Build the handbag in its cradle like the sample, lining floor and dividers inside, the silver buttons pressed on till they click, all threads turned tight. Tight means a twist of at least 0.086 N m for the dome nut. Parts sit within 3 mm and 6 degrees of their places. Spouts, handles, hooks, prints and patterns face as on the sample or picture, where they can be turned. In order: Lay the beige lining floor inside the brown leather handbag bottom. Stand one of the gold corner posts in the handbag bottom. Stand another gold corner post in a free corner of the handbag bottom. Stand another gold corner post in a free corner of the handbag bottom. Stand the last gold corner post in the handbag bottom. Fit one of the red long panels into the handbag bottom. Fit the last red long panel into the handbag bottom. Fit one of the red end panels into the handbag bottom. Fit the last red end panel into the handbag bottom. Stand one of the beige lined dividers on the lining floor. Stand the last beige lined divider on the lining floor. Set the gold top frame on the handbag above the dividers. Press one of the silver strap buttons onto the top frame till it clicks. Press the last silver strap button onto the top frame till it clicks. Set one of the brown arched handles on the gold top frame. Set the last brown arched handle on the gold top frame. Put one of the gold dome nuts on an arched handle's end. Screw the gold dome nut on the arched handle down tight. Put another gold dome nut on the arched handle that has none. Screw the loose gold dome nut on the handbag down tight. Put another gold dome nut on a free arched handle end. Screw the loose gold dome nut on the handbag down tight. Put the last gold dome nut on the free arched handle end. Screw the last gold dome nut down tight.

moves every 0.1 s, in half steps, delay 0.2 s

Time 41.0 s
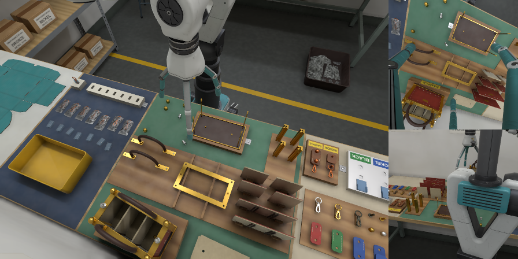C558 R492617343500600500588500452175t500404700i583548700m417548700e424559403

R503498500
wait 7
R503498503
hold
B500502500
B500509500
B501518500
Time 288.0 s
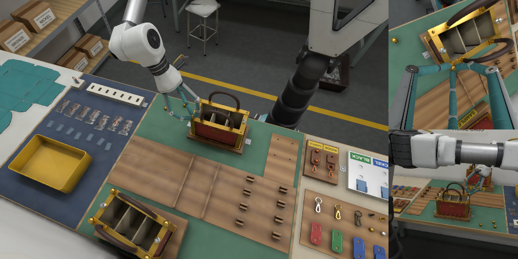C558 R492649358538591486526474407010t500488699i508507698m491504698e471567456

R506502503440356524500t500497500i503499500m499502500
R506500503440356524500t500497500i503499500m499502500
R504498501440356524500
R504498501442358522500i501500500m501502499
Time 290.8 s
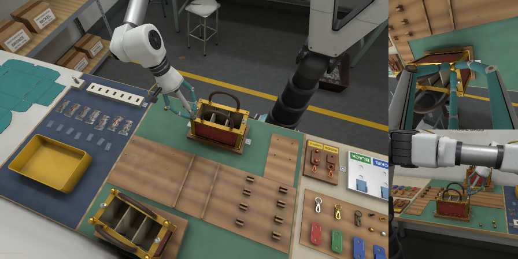C558 R492650358538591486467528590012t500487699i511505698m490506698e471569456

R504500501560646479500m508493497
R504500501561646477500
R504498501561644477500t500503499i495499498m506494497
R503498500561644477500t500504499m506493497
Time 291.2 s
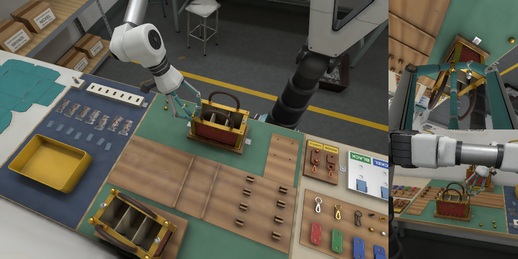C558 R492649358538591485553491584011t500487698i510505699m490507699e471568456

R503498500561644477500t500503499e499494499
R503498500561646477500i495500499m505491497
R501498501561646477500
R501498501561646477500t500504499i494498498m507490496
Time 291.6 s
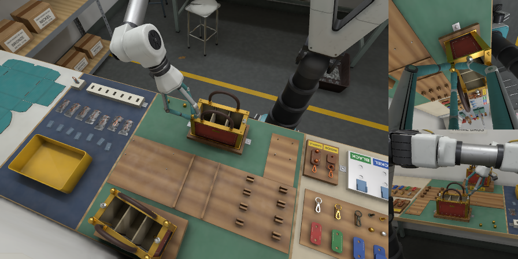C558 R492650358538591486590466526012t500487698i510505698m490508699e471568456

R501500501561646477500t500505499i492497497m509490496
R501500501561644477500i492496497
R501500501561644477500m508490496
R501500501560638479500
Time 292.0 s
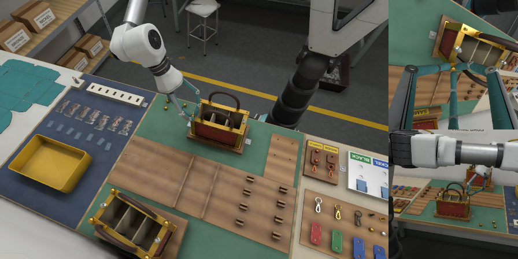C558 R492649358538591485565462434011t500488698i509506699m490507698e471568456

R502500504543602485500
R502500504
hold
hold
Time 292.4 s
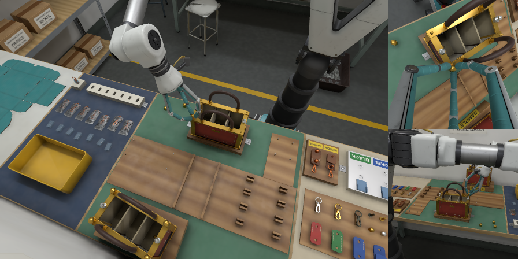C558 R492649358538591486513479403011t500488699i510506699m491507698e471568456

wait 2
R501498501500500500500
hold
Rm506489497
hold
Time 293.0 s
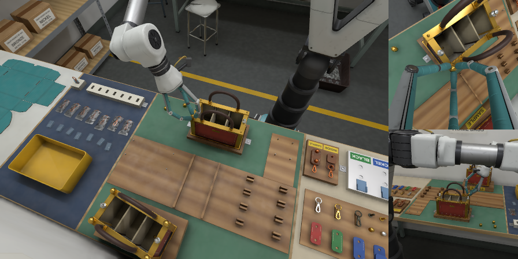C558 R492649358538591485507481402011t500488699i510506699m491506698e471568456

R503498503494482503500t500503499i494498498m504494498
R503500503478442509500t500501500i499500500m501500500
R504502504458400516500t500499500i501500500m500501500
R503502503447370519500t500498500i502500500m499501500
